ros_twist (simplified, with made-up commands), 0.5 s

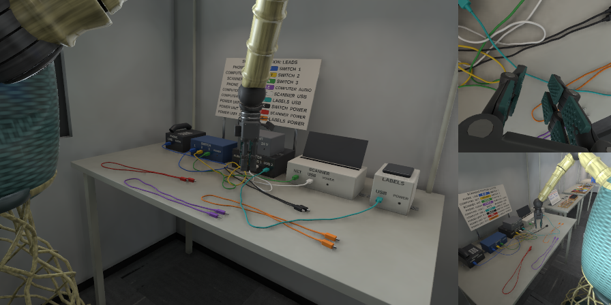R 685 -247 889, 1 0 -100, -74 -68 -1, 36. Base. Camera -67 -806 1188, 73 62 -27, 66 -75 4

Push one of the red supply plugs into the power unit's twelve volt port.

twist: {linear: {x: -0.088, y: 0.246, z: 0.000}, angular: {x: 0.00, y: 0.01, z: -0.59}}
gripper: {position: 0.037}
cmd_vel: {linear: {x: 0.000, y: 0.000}, angular: {z: 0.000}}
